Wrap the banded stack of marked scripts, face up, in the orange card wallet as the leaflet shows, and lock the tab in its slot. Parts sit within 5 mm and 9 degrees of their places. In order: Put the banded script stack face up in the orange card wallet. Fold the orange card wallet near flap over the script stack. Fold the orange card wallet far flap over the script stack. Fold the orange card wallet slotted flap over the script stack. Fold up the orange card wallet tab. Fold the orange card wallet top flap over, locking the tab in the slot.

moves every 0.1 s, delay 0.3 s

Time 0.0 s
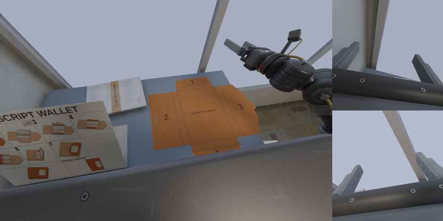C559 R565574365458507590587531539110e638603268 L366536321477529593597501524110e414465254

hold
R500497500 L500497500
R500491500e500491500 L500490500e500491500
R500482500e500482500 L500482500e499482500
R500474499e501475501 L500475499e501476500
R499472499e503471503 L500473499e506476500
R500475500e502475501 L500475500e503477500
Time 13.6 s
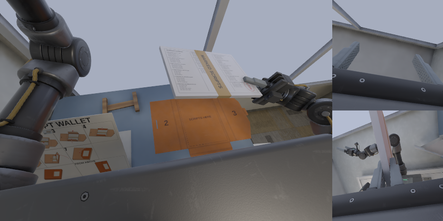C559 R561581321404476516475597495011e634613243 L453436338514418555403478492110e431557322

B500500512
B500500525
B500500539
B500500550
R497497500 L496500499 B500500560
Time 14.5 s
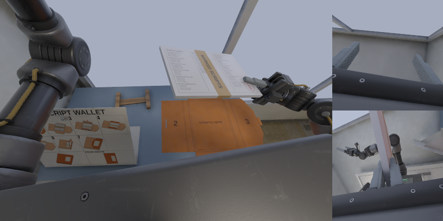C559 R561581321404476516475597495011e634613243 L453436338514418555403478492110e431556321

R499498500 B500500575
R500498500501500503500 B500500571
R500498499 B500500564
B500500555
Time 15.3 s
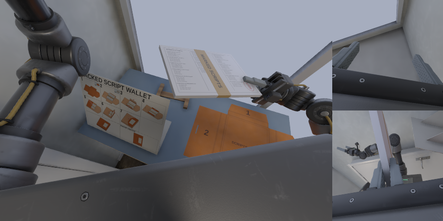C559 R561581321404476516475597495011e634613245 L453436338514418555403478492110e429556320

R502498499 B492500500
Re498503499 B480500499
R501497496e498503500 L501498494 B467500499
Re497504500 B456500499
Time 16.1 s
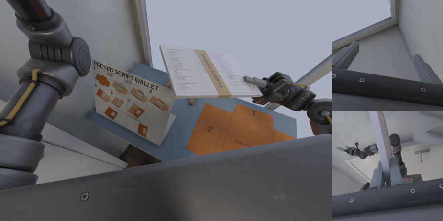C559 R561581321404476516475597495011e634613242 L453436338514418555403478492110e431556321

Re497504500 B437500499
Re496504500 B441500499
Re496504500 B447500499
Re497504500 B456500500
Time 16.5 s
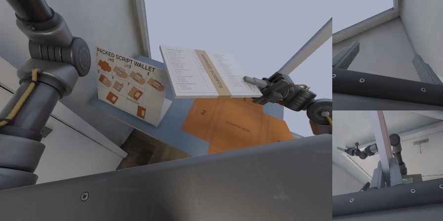C559 R561581321404476516475597495011e634613240 L453436338514418555403478492110e431556319

Re497504500 B467500500
Re497504500 B480500500
Re496504500 B492500499
Re496505500 B499500492
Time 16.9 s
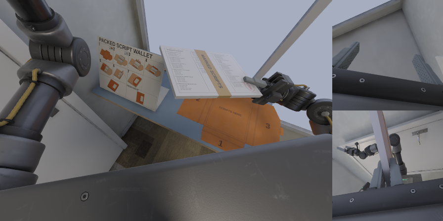C559 R561581321404475516474597496011e634613243 L453436338514418555403478492110e431556321

Re496505500 B501500480
Re497504499 L501500501 B500500465
R502498497500501503500e497504499 B500500452
R503498496e497504499 L504498495 B500500441
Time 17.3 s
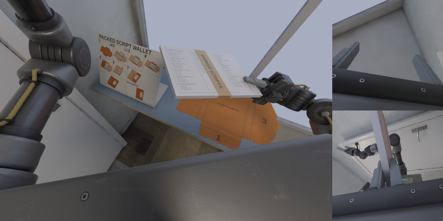C559 R561581321404476516475597495011e635613241 L453436338514418555403478492110e432556322

Re496504499 B500500434
Re497503501 L500500501 B500500428
Re497504501 B500500425
R500498498e497504501 B500500424
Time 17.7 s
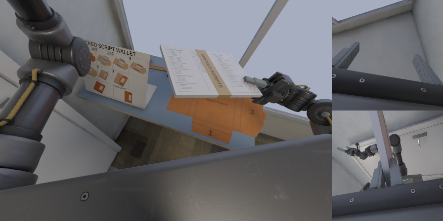C559 R561581321404475517474597495011e634613243 L453436338514418555403478492110e431556322

Re497504501 B500500426
Re497504501 B500500432
Re497504502 B500500440
Re497504502 B500500449
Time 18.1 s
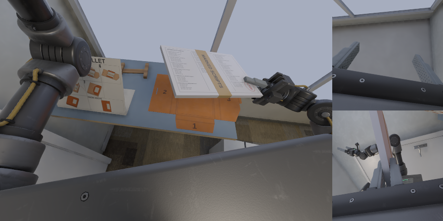C559 R561581320404476517474597495011e635613238 L454436338514418555403478492110e434556323

R498498500e496504503 L497500499 B500500461
R498498500e496504503 B500500474
Re497504503 B500500488
R497498500e497504503 L496500499
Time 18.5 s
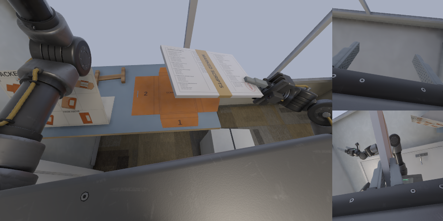C559 R561581320404475517474597495011e634613241 L454436338514418555403478492110e432556322

R498498500500499502500e497503503 L496500499
Re497503502 L498500499
R500498499e497504501
R500498499501501503500e496505500
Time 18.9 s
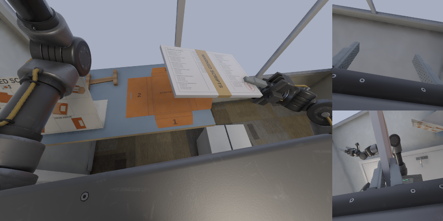C559 R561581321405475517474596495011e634613243 L453436338514418555403478492110e431556322

Re496504500
Re497503501
Re497504501
Re497504501
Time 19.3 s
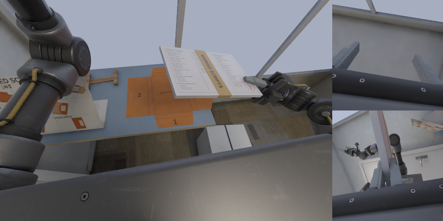C559 R561581321404476516475597495011e634613243 L453436338514418555403478492110e431556322

Re497504501
R500499499
hold
L501504500501501502460
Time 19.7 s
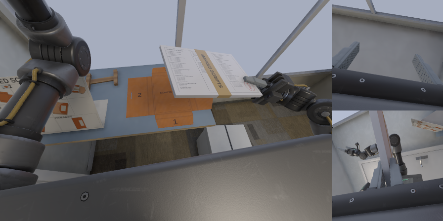C559 R561581321404476516474597495011e634613243 L453436338514418555403478492110e431556322

L505516502502505508460
R499498500 L508531505503508514460
L509544509504510516500
L512552510504511517465
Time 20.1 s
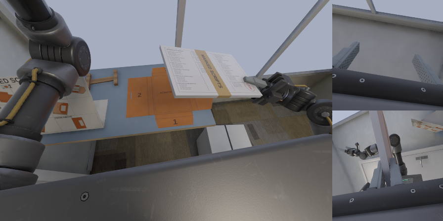C559 R561581321404476516474597495011e634613243 L454436338515418555403477492110e430557322

L515554510504511517500
L516554509504510517500
L515555509504510518500
L513555509504510517500
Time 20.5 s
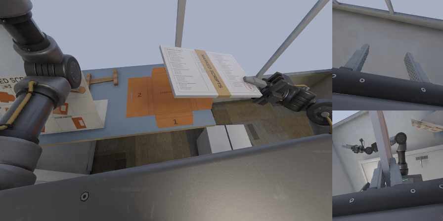C559 R561581321404476516475597495011e634613243 L459455341541421546410456504060e413574317

L512555509504511517500
L513555509504511517500
L513555508504510517500
L513555508504510516500
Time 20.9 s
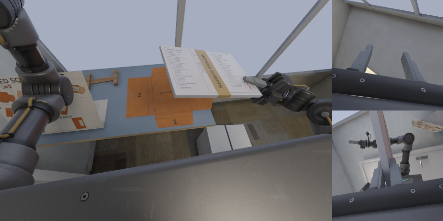C559 R561581321404476516474597495011e634613243 L465478345564431534424436512060e402586311

L512555509504510516500
L511555509504510517500
L511555508504510517500
L512556508505510517500
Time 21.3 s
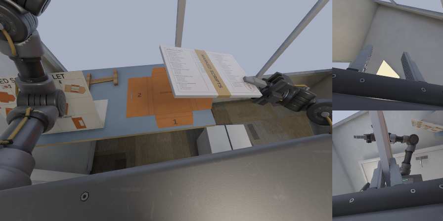C559 R561581321404476516474597495011e634613243 L470501349582446520443420517060e394591306

L512556508504510516500
L512555506504510516500
L513555500504510517500
L514552492504509517500
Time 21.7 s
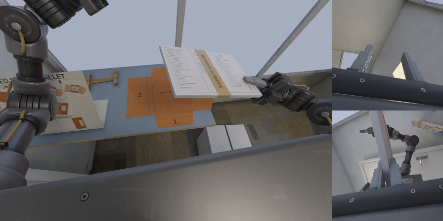C559 R561581321404476516474597495011e634613243 L475524353594466504466408518060e389588304

L516549483504509517500
L516542478504510517500
L514533476504510517500
L511526478504510517500
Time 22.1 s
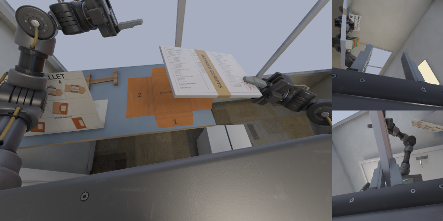C559 R561581321404476516474597495011e634613243 L481547352599489490490402515060e386582305

L508520481504510517500
L505514487504509514500
L502507493502505508500
hold
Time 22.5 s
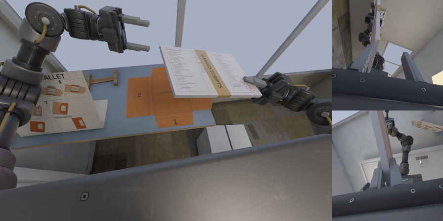C559 R561581321404476516474597495011e634613243 L486560342596513476515402509060e387573308

hold
hold
L513502495
L527506491
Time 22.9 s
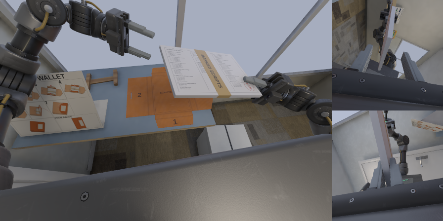C559 R561581321404475516474597495011e634613243 L487563340593523470525403505060e387568310

L535508489
L532507491
L524506492
L515503494
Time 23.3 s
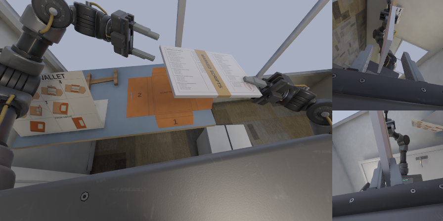C559 R561581321404476516474597495011e634613243 L494564338593523470525403505060e392572312

L507501496
hold
hold
L500500500500500500460
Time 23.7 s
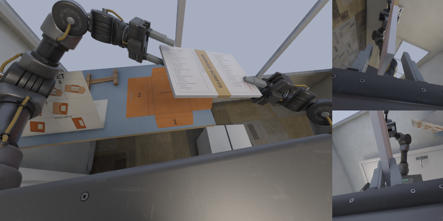C559 R561581321404476516474597495011e634613243 L502566335593523470525403505060e396574313

L499500500500500500460
L499500500500500500460
L500499499501500500460
L500499499501500500470
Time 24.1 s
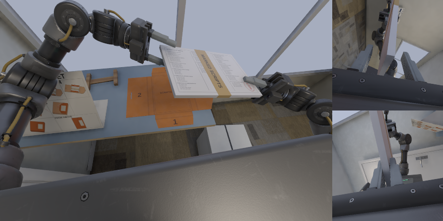C559 R561581321404476516474597495011e634613243 L503567335593523470525403505045e397574313

L500500499500500500500
hold
hold
R500499500500500500539
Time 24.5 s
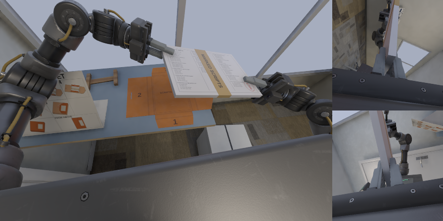C559 R561581321405475516474596495011e634613243 L503567335593523470526403505011e397574313

hold
hold
hold
R500500499500500500500 L500496500
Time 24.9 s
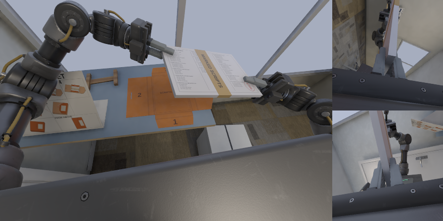C559 R561581321404476516475597495019e634613243 L503567335593523471526404505011e397575313

hold
R501500499
R511502497
R523506496
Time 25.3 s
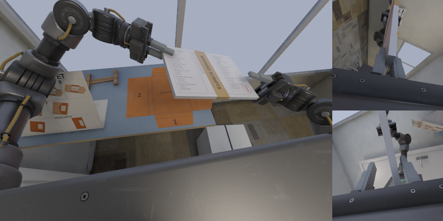C559 R561581321404475516474597495050e634613243 L503567335592525471528404505011e397573313

R533508494
R535508494
R523505496
hold
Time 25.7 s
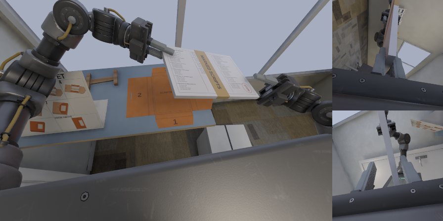C559 R569583319404476517474597495050e636610239 L503567335592525471528404505011e397573313

R500500500
hold
hold
R508502498 L496492501
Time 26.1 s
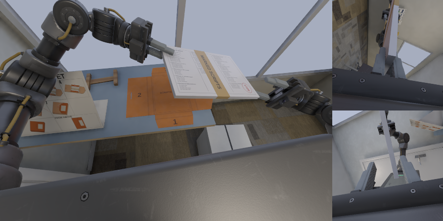C559 R575585318404476516474597495050e638607237 L503567335592525471528404505011e397573313

R516504497500500499460 L492489502
R522509498499502496460 L491501503
R522515500498503492460 L493520502499498497500
R514522506497504490460 L495530503499492497500
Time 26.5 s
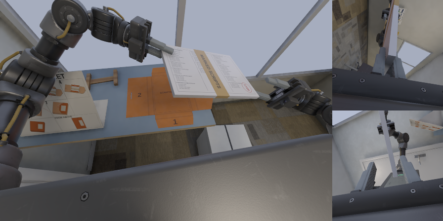C559 R577585318404476516474597495050e638606236 L502565335592525470528404504011e396572313

R504525513497504489467 L497532505500486496500
R493526516497504489500 L498532505500483496500
R486525517497504489500 L499532504499483497500
R482523516497504489500 L499532503499483497500
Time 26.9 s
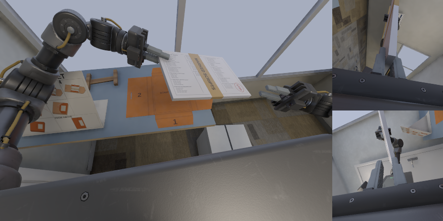C559 R585593319403487521485599493012e643598234 L499574337594525478527404506011e393577310

R482522516497505489500 L498531503500483497500
R482522516497505489500 L498532504500483497500
R481521516497505489500 L498531504500483497500
R482521517497505489500 L498532503501484497500
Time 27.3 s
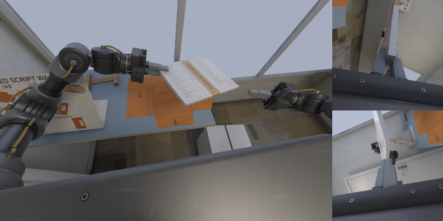C559 R578604327404505528501599488000e645594240 L499590339597524508523404514011e386597298

R482522517498504489500 L498531503501484497500
R482522516498504489500 L497532503501483497500
R482521516497505489500 L497531504501483497500
R482521516497505489500 L497531503501483497500
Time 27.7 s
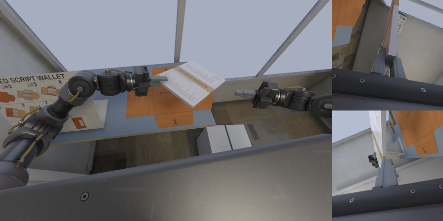C559 R571613335408520533516597483000e646594247 L498604342591523533518403518011e386611287

R482521516497505489500 L498531503502483497500
R483521516497505489500 L497531503502483497500
R482521516497505489500 L497531503502483497500
R482521516497504489500 L497530503502483497500
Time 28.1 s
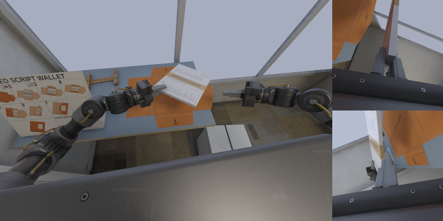C559 R564622341414536537529593478000e645595256 L497618344579522557512403522011e391626273

R483520516497504489500 L497527503502483497500
R485520515497505489500 L496523502502483498500
R487518513498505489500 L496519502502482498500
R490514510498504489500 L497513502503482498500
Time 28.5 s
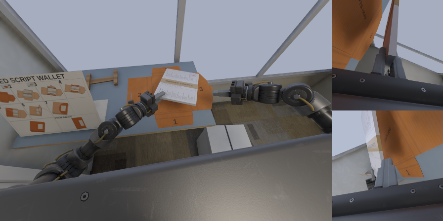C559 R557632348423550540542586471000e640599267 L495631345562522575505403524011e404640255

R493510507498504490500 L498509501503484498500
R497505504498503493500 L499502500503490498500
hold
hold
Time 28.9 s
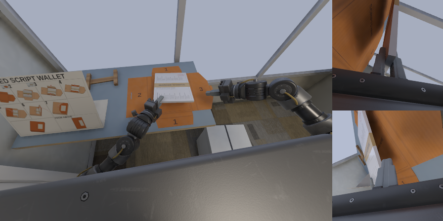C559 R552638353434562543552578466000e635603276 L493639346540522589499403525011e422647241

R499500499 L500496501505500499500
hold
L501498499504500499500
hold
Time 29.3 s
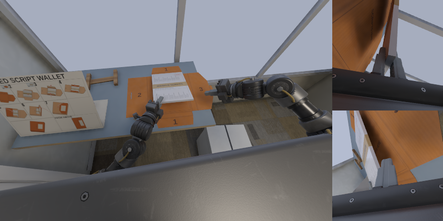C559 R552638354437564543554576464000e635603277 L493639346537521590497403524011e425648239

hold
L500497500503500499500
L500498500
L498506501
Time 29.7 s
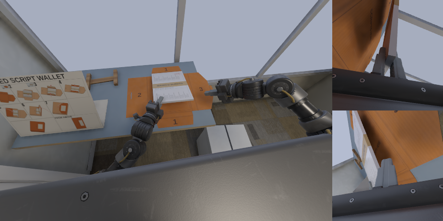C559 R552638354436564543554577464000e634603277 L493639346538520591497403523011e425648239

L497514501
L497516501503500500500
L499511500500500501540
L500504499500500500540
